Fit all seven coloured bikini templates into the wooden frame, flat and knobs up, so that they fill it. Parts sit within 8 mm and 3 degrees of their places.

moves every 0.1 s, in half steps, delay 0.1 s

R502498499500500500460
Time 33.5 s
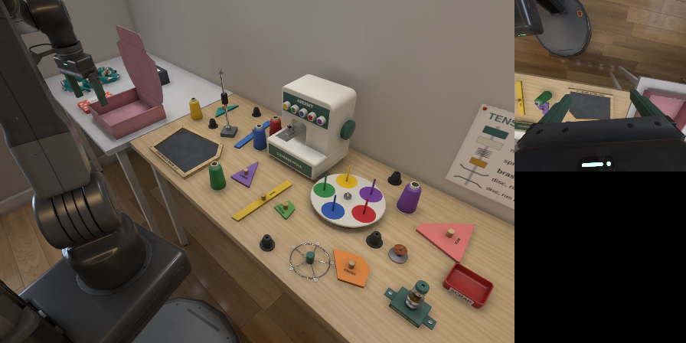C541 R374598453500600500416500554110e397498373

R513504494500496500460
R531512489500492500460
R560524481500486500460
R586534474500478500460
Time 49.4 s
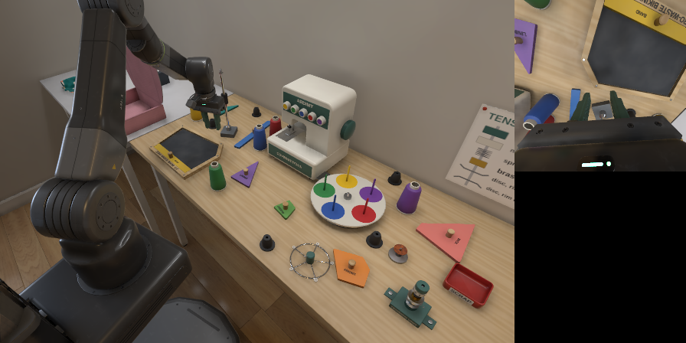C541 R455651492502600507406500533036e424530426

R603486542507438500500
R597494548509438499500
R591508557507438500500
R583522560507440500500
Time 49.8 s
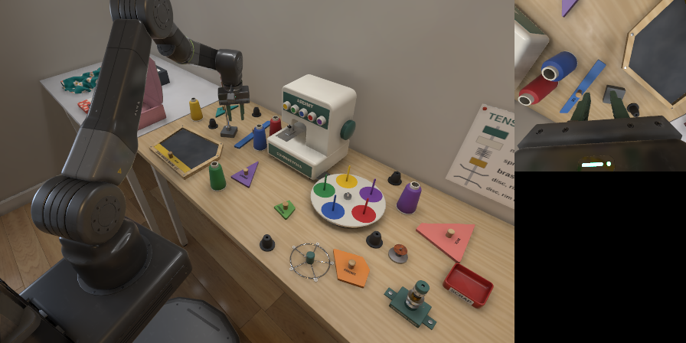C541 R477650502498599512401499488036e437537429

R567542554504450499500
R546554539502462499500
R525548522502478499500
R509532506
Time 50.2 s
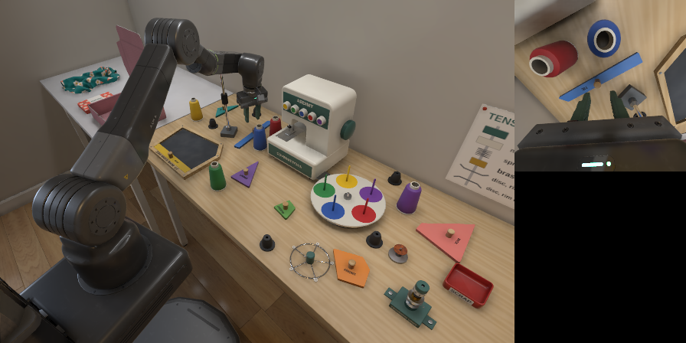C541 R490659513493599512410499455036e447555437

R502512499
R499504498500500500500
hold
hold
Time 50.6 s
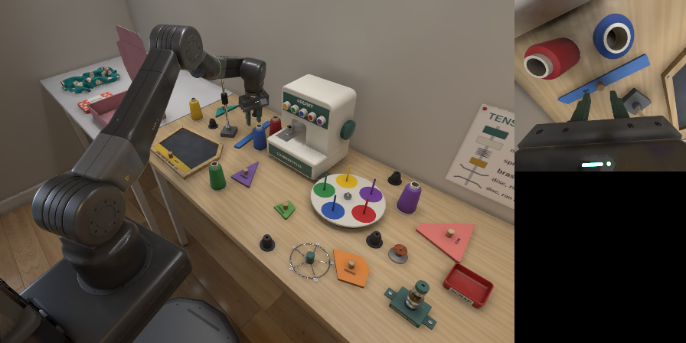C541 R490662513493599512411500454036e449559438

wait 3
R499498498
hold
hold
R498518497
R499538496
R501546497
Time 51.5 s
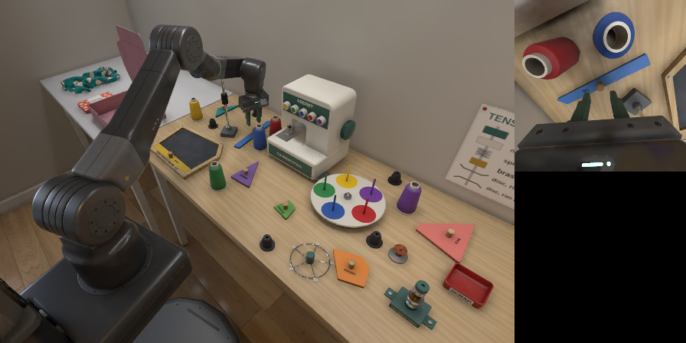C541 R490663513493599512411500454036e449560439

R502536499
R499522498
R499508498
R499502498
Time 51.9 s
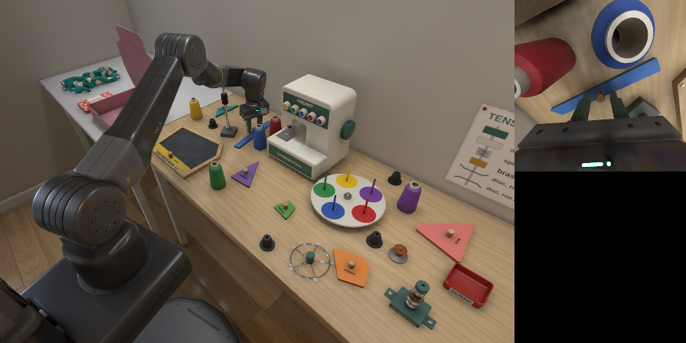C541 R490672513493599512411499454036e449565440

hold
R499498498500500500464
hold
hold
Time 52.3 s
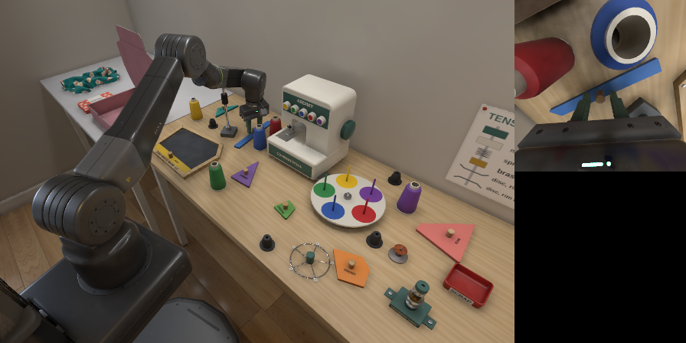C541 R490672513493599512411499454036e449565440

R501498497
hold
hold
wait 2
R499478498
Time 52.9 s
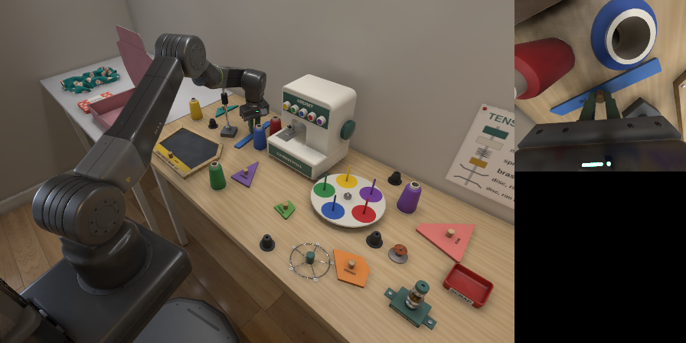C541 R490672513493599512411499454017e449565440

R497452495500502500500
R491418490500508500500
R482398481500516500500
R462406465500532500500
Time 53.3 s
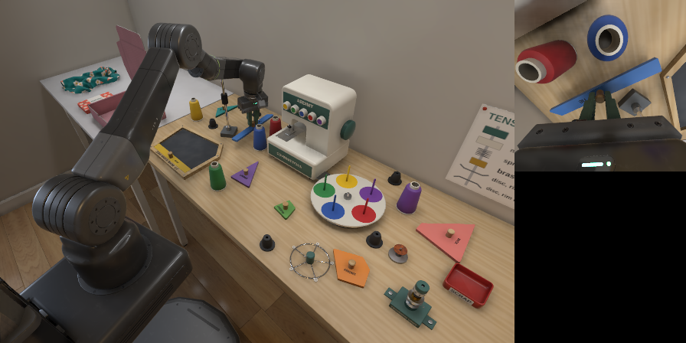C541 R489660512494599513409500458017e448558438

R440428451500546500500
R421448447500554500500
R411460454500556500500
R404470465498558501500
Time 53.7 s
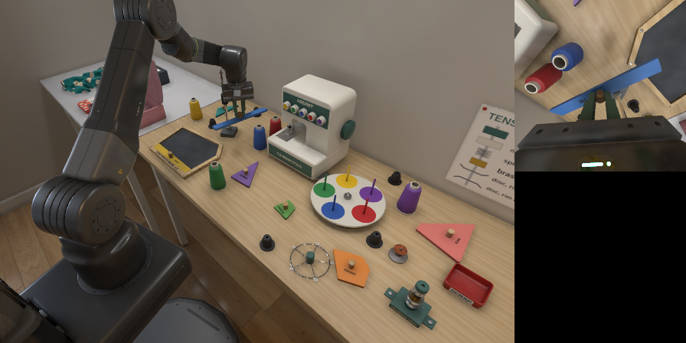C541 R475646502499599515400500491017e439537429

R403478474498560501500
R405490487500562500500
R408502499500564500500
R414514512501566502500
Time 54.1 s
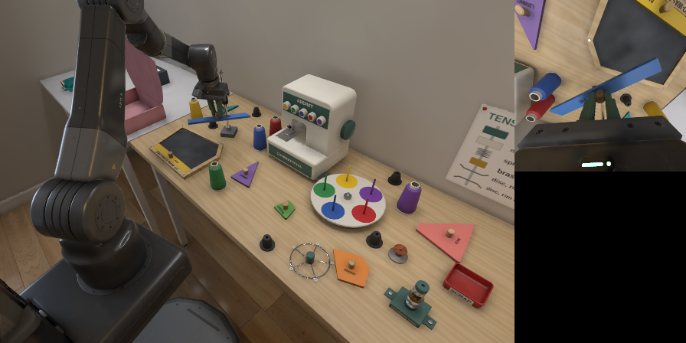C541 R455642498505599514406500535017e425527423

R420522518501566502500
R429530526500566500500
R436538531500564500500
R449552527501554502500
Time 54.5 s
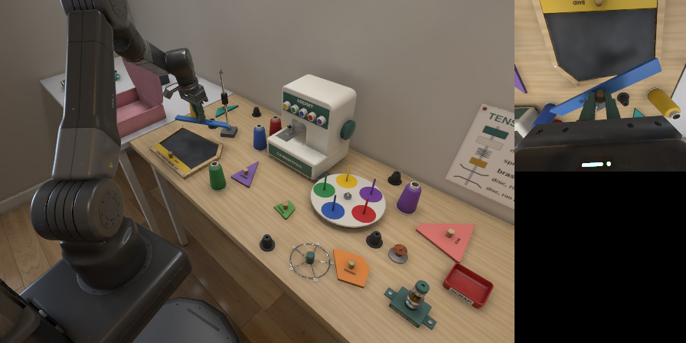C541 R438648503511599509434500575017e414530427

R463560520501540502500
R481550511501522502500
R494532502
R501512497502502499500
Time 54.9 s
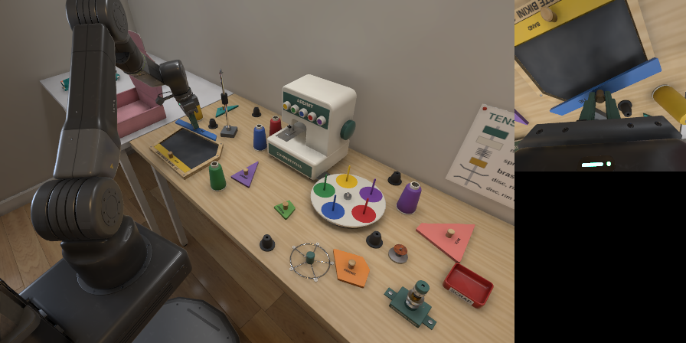C541 R431660507512599507454500589017e409540435

hold
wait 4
R502498499
hold
hold
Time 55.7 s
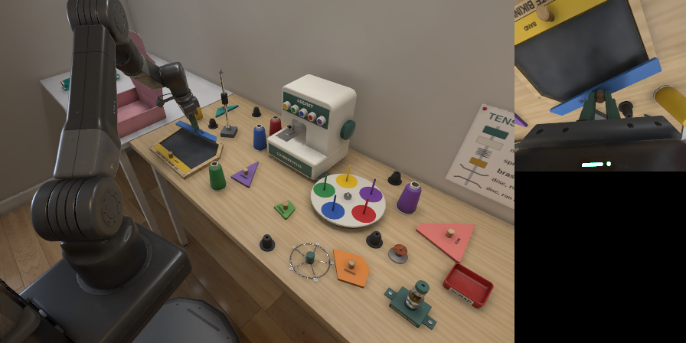C541 R432661507513599507454500589017e409541436

hold
R501512497500502500500
R501528497
R501532497
R502526499
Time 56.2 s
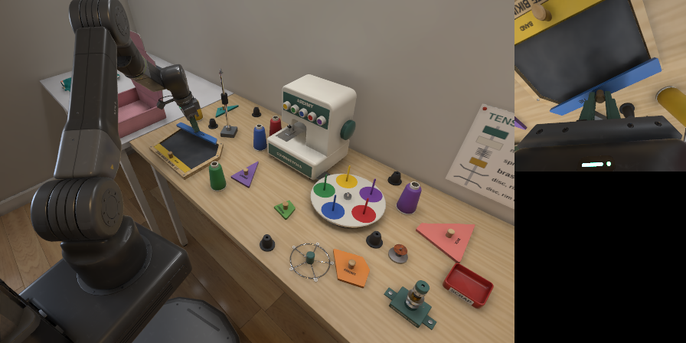C541 R432664507513599506455500589017e409543437

R501522497
R501516497
R503512501
R505510504
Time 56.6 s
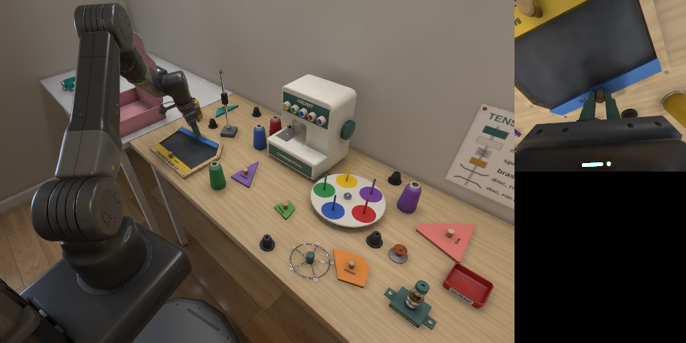C541 R432669507513599506455500589017e409546439

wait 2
R500498500
hold
R501498497501500502519
R501498497
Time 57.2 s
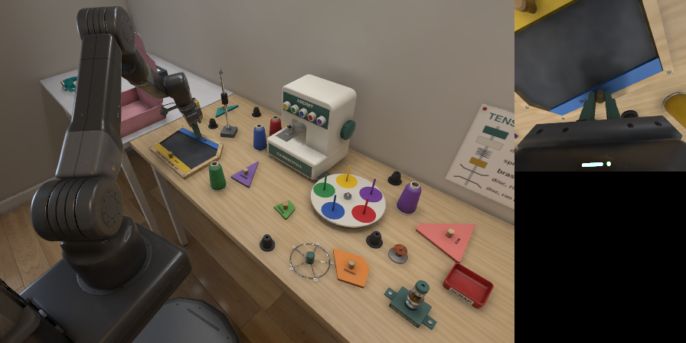C541 R432671508513599506455500589017e409548440

hold
hold
hold
hold
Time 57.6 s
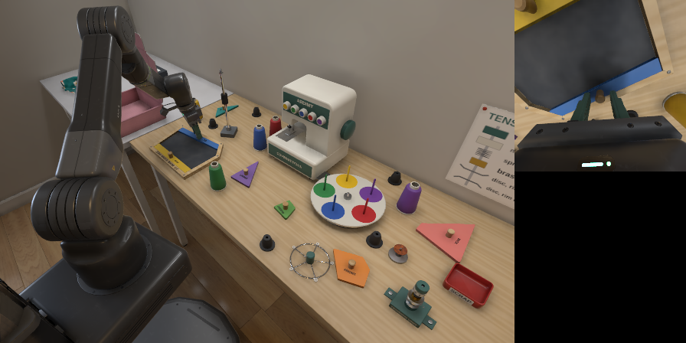C541 R432671508512599507455499589036e409547440

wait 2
R500476500500502500500
R497450507500506500500
R490418521500518500500
R483400536500526500500
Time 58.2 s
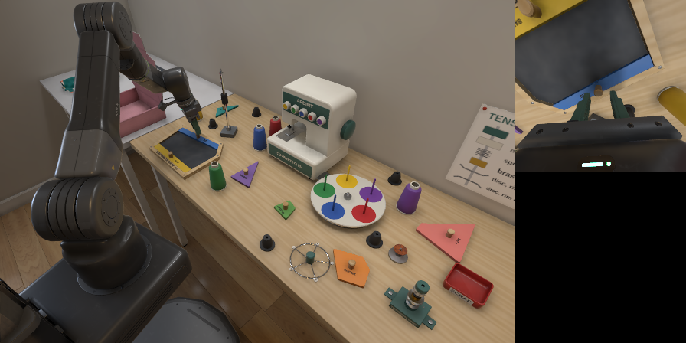C541 R432664509513599506458500591036e409545439

R477398542497528507500
R478414539494524516500
R483440528493516519500
R488464515497510517500
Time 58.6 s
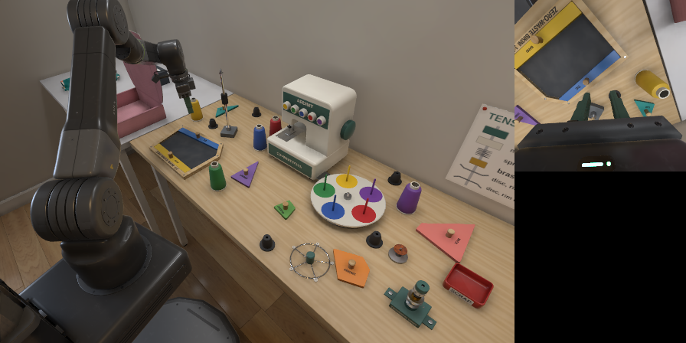C541 R427644518506600502476500597036e408542436

R494482506498504511500
hold
R499500498500500500500
hold
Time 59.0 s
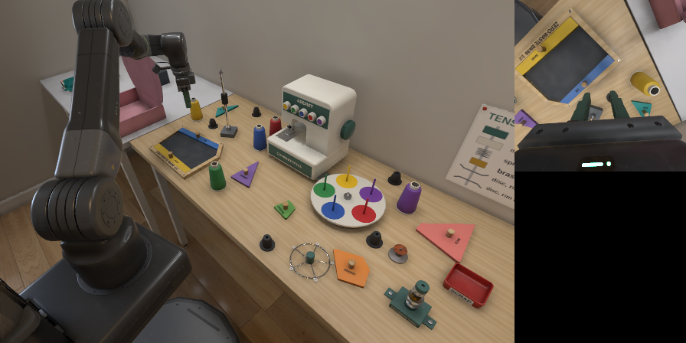C541 R426641520500600500479500598036e410543437

hold
B500501499
B504507494
B510518485
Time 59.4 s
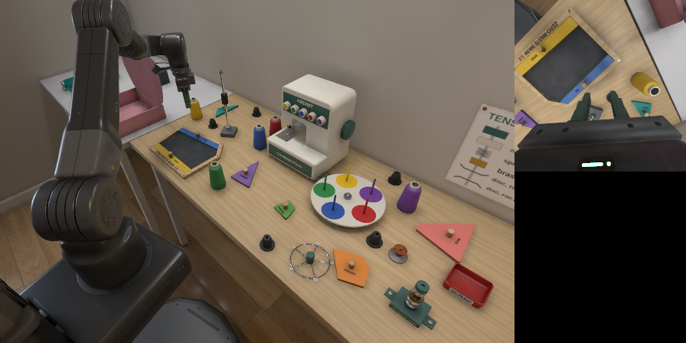C541 R426641520500600500479500598036e410543437

B517530474
B524541465
B529548458
B531552455
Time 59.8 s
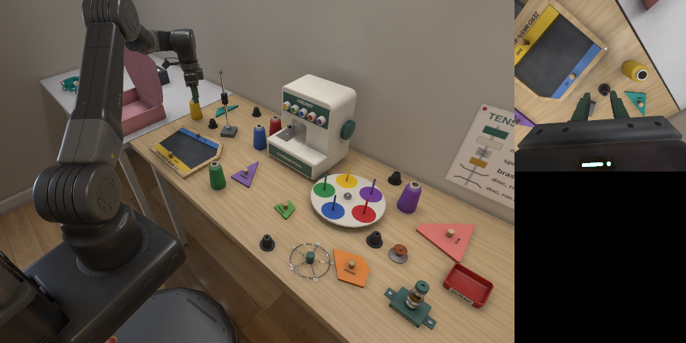C541 R434641531500600500487500599036e411543448

R501498497 B531552454
B529549457
B525543462
B519534471
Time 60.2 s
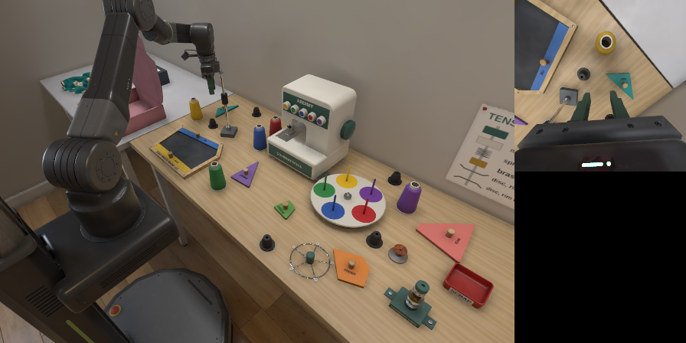C541 R449642549500600500501500600036e415543469

B513522480
B506509491
hold
hold
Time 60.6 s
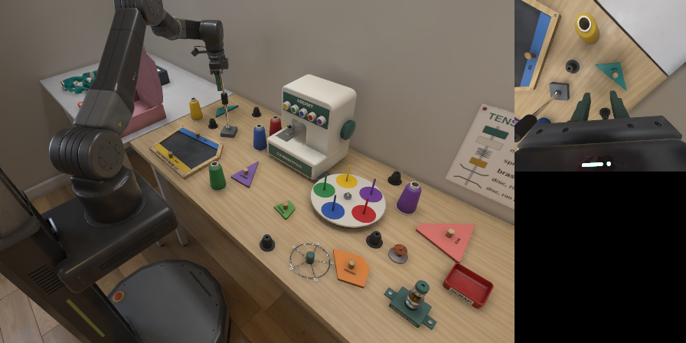C541 R456641554500600500506500600036e419542479

hold
hold
hold
hold
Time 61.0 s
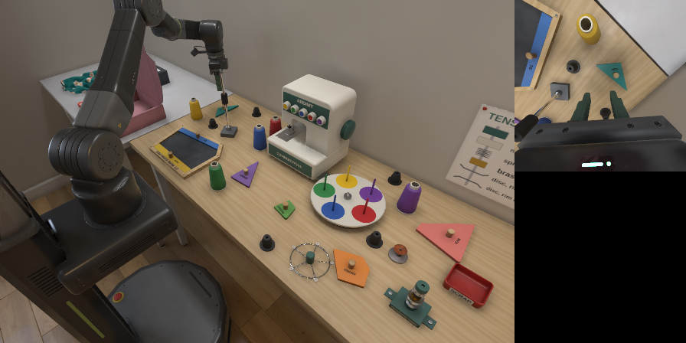C541 R456641554500600500505500600036e418543478

hold
R499508513500508500500
R497522528500516500500
R495546547500526500500
R495560557500534500500
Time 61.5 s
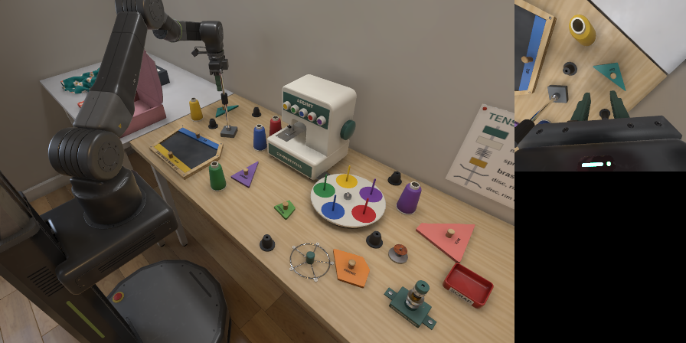C541 R455644557500600500511500599036e418547481

R495570542500528500500
R496568519502516499500
R498550504
R499530498
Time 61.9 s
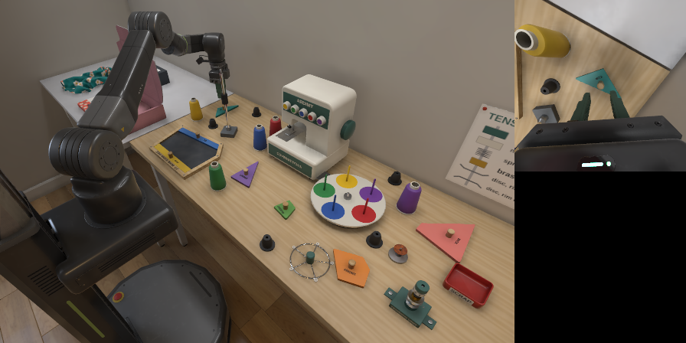C541 R454658566500600499530501595036e419562489

R501512497
hold
hold
hold
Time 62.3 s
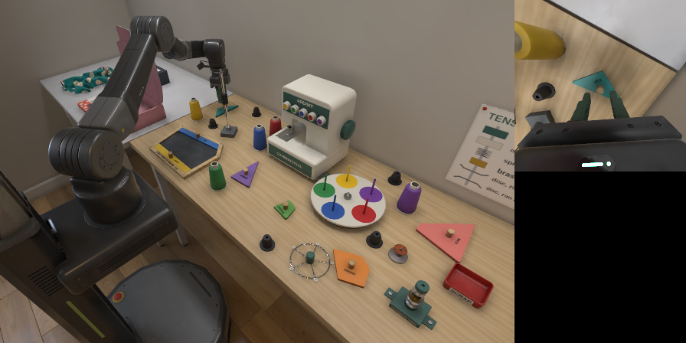C541 R454662566501600500530500595036e419565490

R501518497
R501538497
R501544497
R499534498
R499520498
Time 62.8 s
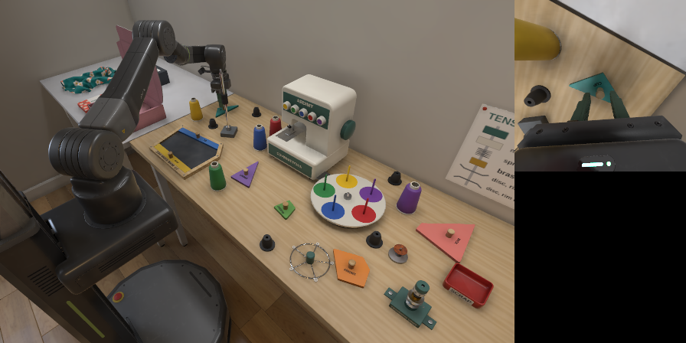C541 R455669566501600500530500595036e419568491

R499508498
R501500497
hold
R501498497500500500464
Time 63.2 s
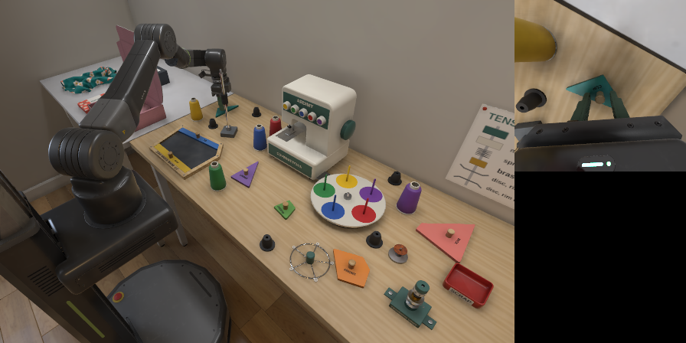C541 R454672566501600500530500595036e419570492

hold
hold
hold
hold
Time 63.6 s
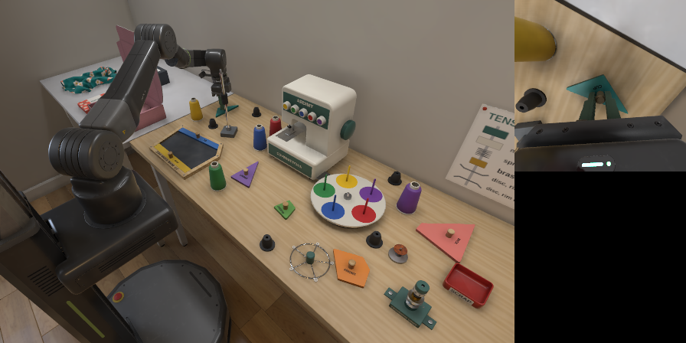C541 R455672566501600500530500595017e419571492

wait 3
R499478496
R498454494
R493424478500496500500
R488410457500492500500
R482418430500486500500
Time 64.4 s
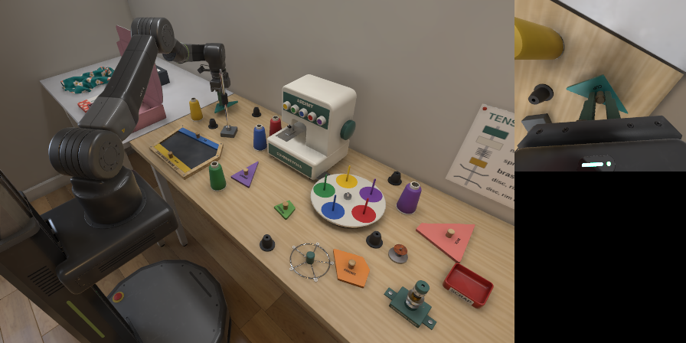C541 R454664564501600500529500596017e419563489

R474444407498480501500
R462466398498476501500
R451478395500474500500
R437488403500470500500
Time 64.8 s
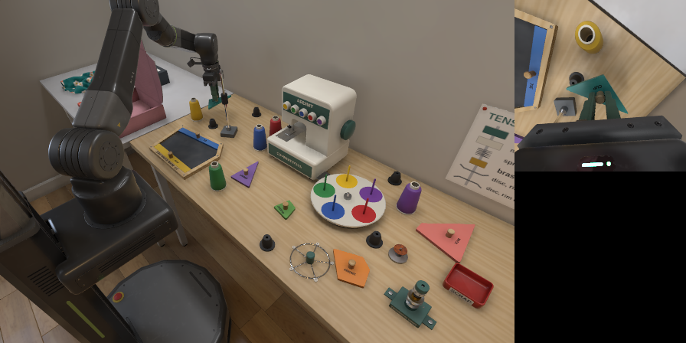C541 R448651547500600500516500599017e415540478

R426494412498464501500
R418498420498462501500
R413498424500462500500
R409498426500464500500
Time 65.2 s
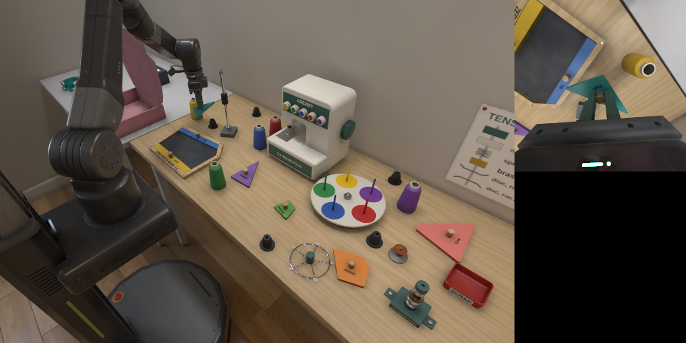C541 R433650528500600500491500600017e407526467

R408500427498466501500
R409508429498470501500
R414518430500472500500
R429534442500478500500
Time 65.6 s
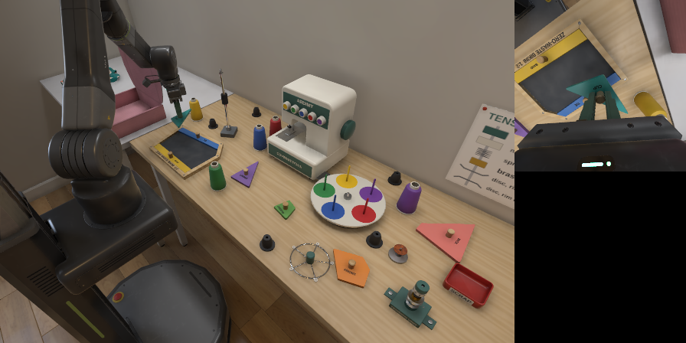C541 R414650513501600500466500594017e396518459

R448544458498484501500
R472542476499492503500
R489530488501496502500
R499514496
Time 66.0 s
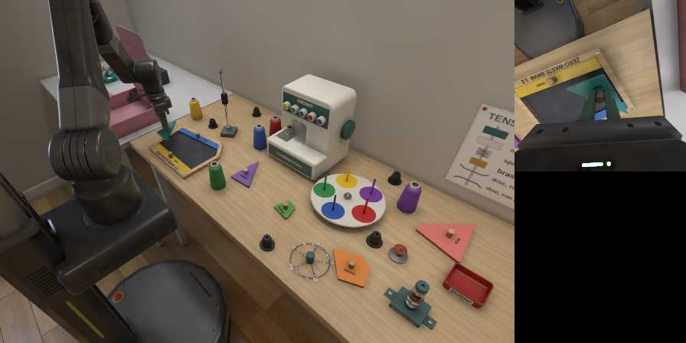C541 R402659504500600500454500589017e389519460

R500504500
hold
hold
R501512497
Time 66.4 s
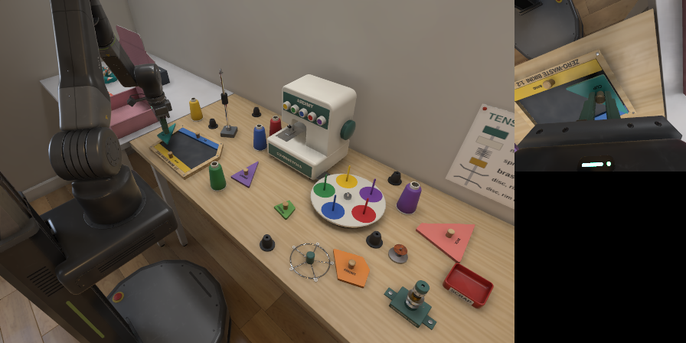C541 R402661504500600500454500589017e389520462

R502528496
R502532499500502500500
R502528499
R501522497
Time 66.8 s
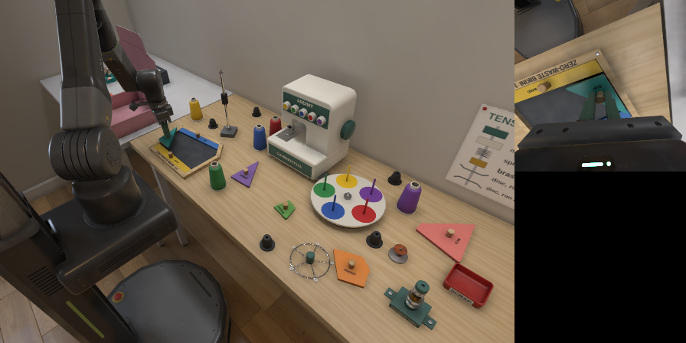C541 R402666504500600500454500589017e389523465

R501516497
R499512498
R497510499
hold
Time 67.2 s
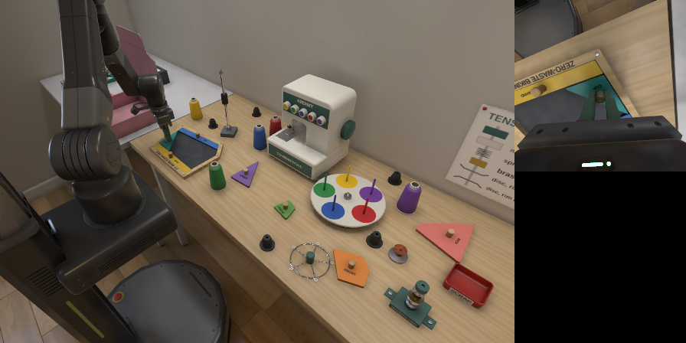C541 R402670504500600500455500589017e388526468

hold
hold
R501500497500500500519
hold
hold
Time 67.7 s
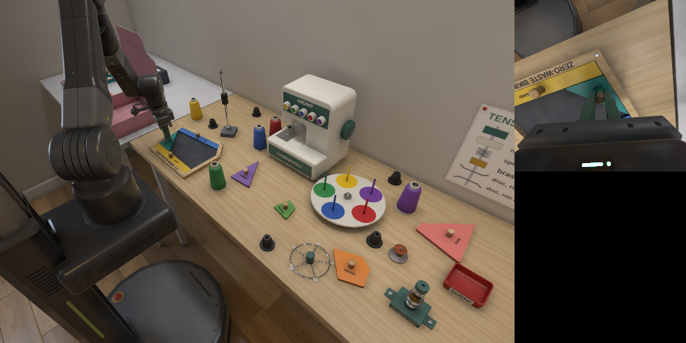C541 R402671504500600500454500589018e388527469

hold
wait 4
R503478498
R512458492500502500500
R539444479500506500500
